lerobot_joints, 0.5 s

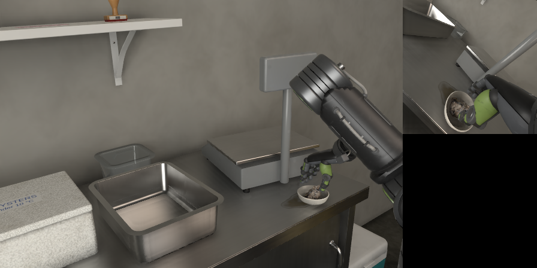R joints 135 10 -85 133 -72 65 66, 208 -494 62, 10 -1 -99, 75 -66 8, 44, tips 16 20 113, 25 81 114, 6 81 115, -11 79 111, -27 78 98. Torso joints 771. Camera 330 488 564, 19 -92 -34, -98 -19 -4
{"j1.pos": 135.3, "j2.pos": 10.2, "j3.pos": -84.9, "j4.pos": 132.6, "j5.pos": -72.0, "j6.pos": 64.9, "j7.pos": 65.7, "grip.pos": 53, "thumb_x.pos": 16.0, "thumb_y.pos": 20.0, "thumb_z.pos": 113.4, "index_x.pos": 24.6, "index_y.pos": 80.7, "index_z.pos": 113.8, "middle_x.pos": 5.9, "middle_y.pos": 80.6, "middle_z.pos": 114.8, "ring_x.pos": -11.3, "ring_y.pos": 79.4, "ring_z.pos": 111.5, "little_x.pos": -27.4, "little_y.pos": 77.6, "little_z.pos": 98.4, "t1.pos": 771.2}

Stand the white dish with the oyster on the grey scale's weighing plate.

{"j1.pos": 142.8, "j2.pos": 20.8, "j3.pos": -88.8, "j4.pos": 128.8, "j5.pos": -74.8, "j6.pos": 76.1, "j7.pos": 68.2, "grip.pos": 54, "thumb_x.pos": 16.2, "thumb_y.pos": 19.4, "thumb_z.pos": 113.3, "index_x.pos": 24.6, "index_y.pos": 80.8, "index_z.pos": 113.9, "middle_x.pos": 6.9, "middle_y.pos": 80.9, "middle_z.pos": 113.8, "ring_x.pos": -11.3, "ring_y.pos": 80.8, "ring_z.pos": 111.4, "little_x.pos": -28.2, "little_y.pos": 81.6, "little_z.pos": 97.7, "t1.pos": 771.2}
